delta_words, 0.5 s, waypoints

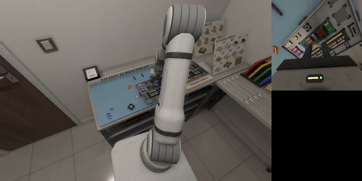R 158 635 576, -1 100 0, 99 1 -17, 33. Base. Head -17 52. Camera 697, 0 78 62, 100 0 0

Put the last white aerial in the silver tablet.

R right 74 down 9 away 100 ccw 30 close 5 B500500500
